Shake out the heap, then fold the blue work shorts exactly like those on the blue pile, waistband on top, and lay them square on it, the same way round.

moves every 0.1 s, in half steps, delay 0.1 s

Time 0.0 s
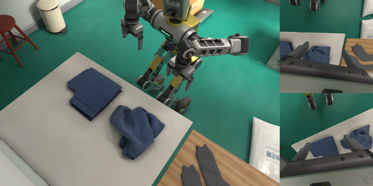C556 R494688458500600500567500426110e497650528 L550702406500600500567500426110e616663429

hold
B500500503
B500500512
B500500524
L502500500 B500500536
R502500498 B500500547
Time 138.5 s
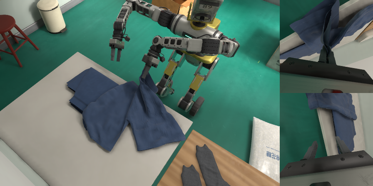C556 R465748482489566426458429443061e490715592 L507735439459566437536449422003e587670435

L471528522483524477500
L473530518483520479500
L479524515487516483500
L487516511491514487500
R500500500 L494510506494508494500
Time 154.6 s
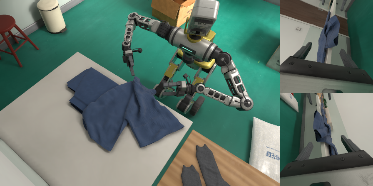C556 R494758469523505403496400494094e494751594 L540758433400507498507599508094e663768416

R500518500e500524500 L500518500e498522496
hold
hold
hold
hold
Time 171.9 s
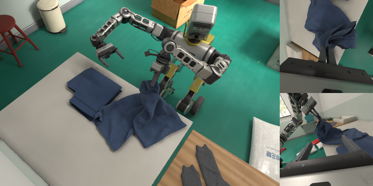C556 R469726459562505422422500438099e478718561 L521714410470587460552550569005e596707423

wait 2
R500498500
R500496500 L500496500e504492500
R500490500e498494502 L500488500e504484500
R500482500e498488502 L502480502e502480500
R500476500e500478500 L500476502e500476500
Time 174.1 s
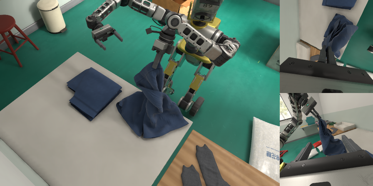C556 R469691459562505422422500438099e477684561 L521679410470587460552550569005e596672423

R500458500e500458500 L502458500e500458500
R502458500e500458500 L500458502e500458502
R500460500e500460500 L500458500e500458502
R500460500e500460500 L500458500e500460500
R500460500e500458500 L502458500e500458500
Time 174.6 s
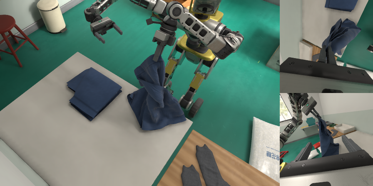C556 R469679459562505422422500438099e478673561 L520667410470587460552550569005e596660424

R500460500e500460500 L502460500e500458500
R500462500e500462500 L500460502e500460500
R500460502e500460502 L500458500e500460500
R500458502e500458502 L500458500e500458500
R500458500e500458500 L502458500e500458500
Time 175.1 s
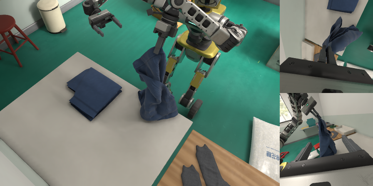C556 R469668459562505422422500438099e477661561 L520656410470587460552550569005e596649423

R500460500e500458500 L500458500e500458500
R500458500e500456500 L500456500e500456502
R502456500e500458500 L500454502e500456502
R502456500e500458500 L500456502e500458502
R500460500e500460500 L500458500e500460500
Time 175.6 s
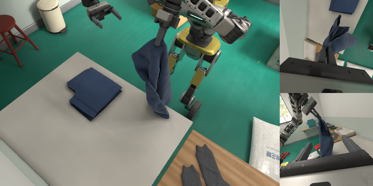C556 R469656459562505422422500438099e477649561 L520644410470587460552550569005e596637424

R500458500e500458500 L500458500e500458500
R500458500e500458500 L502456500e500456500
R500458500e500458500 L502458502e502458500
R500464500e500460500 L500462502e500462498
R500470500e498462500 L500468500e502464494
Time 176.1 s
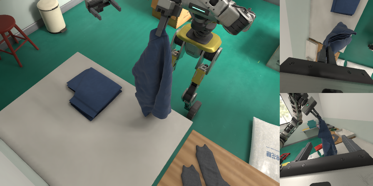C556 R469644459562505422422500438099e477638561 L521633410470587460552550569005e596625423

R500478500e500470500 L500476500e502472496
R500484500e500482500 L502482500e500482500
R500490500 L500488500e500492502
L500494500
hold
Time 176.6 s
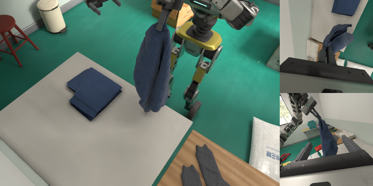C556 R469639459562505422422500438099e477631561 L521627410470587460552550569005e597619422

hold
hold
hold
hold
hold
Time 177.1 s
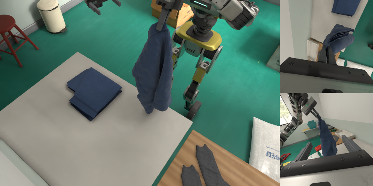C556 R469639459562505422422500438099e477631561 L521627410470587460552550569005e597619422

B501500500
B509500500
B522500500
B535500500
B547500500
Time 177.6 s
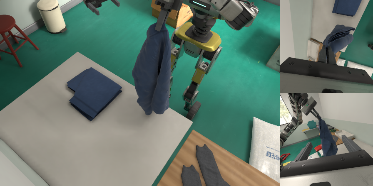C556 R467638457562505422422500438099e475631557 L519626407470586460552550569005e594619419

B555500499
B559500499
B559500500
B555500500
B548500500
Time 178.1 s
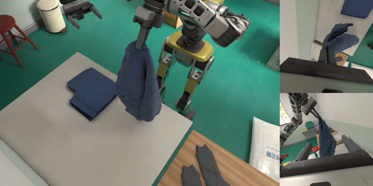C556 R449639432562505422422500438099e457631534 L500627382470587460552550569005e576619395

B537500499
B525500499
B511500500
hold
hold
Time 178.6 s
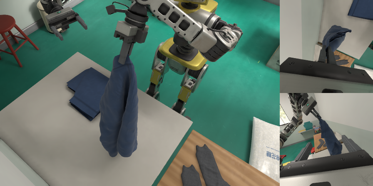C556 R437639417562505422422500438099e446631519 L488627368470587460552550569005e564619381

hold
hold
hold
hold
hold
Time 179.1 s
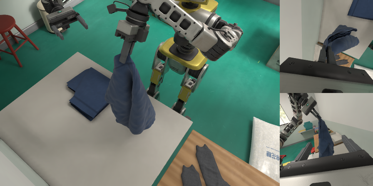C556 R438639418562505422422500438099e446631520 L489627368470587460552550569005e565619381

hold
hold
hold
hold
hold
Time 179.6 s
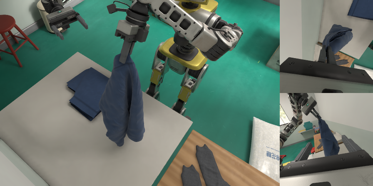C556 R438638418562505422422500438099e446631519 L489627368470587460552550569005e565619381

hold
hold
hold
hold
hold
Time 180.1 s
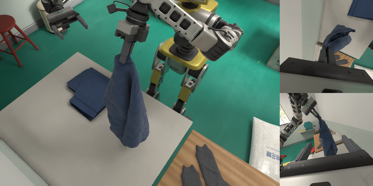C556 R438638418562505422422500438099e446631519 L489627368470587460552550569005e565619381

hold
hold
hold
hold
hold
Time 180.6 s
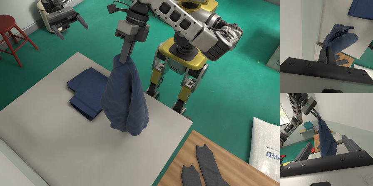C556 R438638418562505422422500438099e446631519 L489627368470587460552550569005e565619381

hold
hold
hold
hold
hold
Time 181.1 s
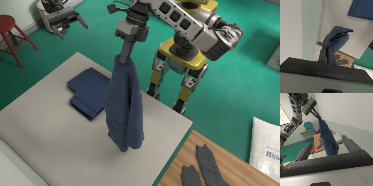C556 R438638418562505422422500438099e446631519 L489627368470587460552550569005e565619381

hold
hold
hold
hold
hold
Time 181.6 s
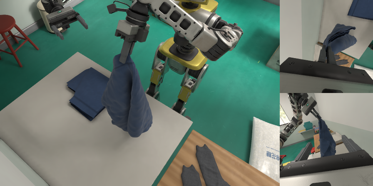C556 R438638418562505422422500438099e446631519 L489627368470587460552550569005e565619381

hold
hold
hold
hold
hold
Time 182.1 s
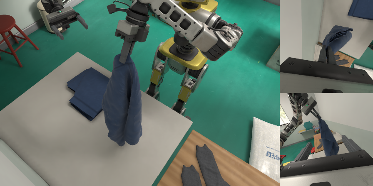C556 R438638418562505422422500438099e446631519 L489627368470587460552550569005e565619381

hold
hold
hold
hold
hold
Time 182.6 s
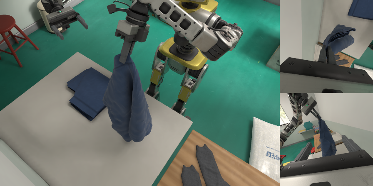C556 R438638418562505422422500438099e446631519 L489627368470587460552550569005e565619381

hold
hold
hold
hold
hold
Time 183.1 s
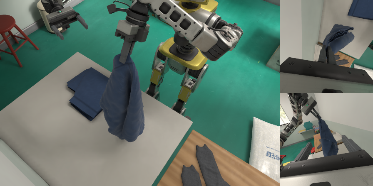C556 R438638418562505422422500438099e446631519 L489627368470587460552550569005e565619381

hold
hold
hold
hold
hold
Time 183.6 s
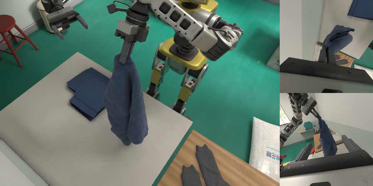C556 R438638418562505422422500438099e446631519 L489627368470587460552550569005e565619381

hold
hold
hold
hold
hold
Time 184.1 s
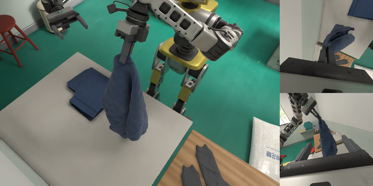C556 R438638418562505422422500438099e446631519 L489627368470587460552550569005e565619381

hold
hold
hold
hold
hold
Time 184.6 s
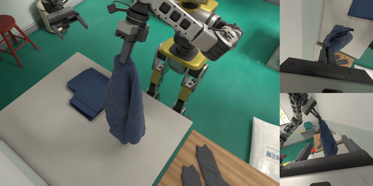C556 R438638418562505422422500438099e446631519 L489627368470587460552550569005e565619381

hold
hold
hold
hold
hold
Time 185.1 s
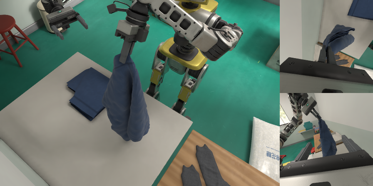C556 R438638418562505422422500438099e446631519 L489627368470587460552550569005e565619381

hold
hold
hold
hold
hold
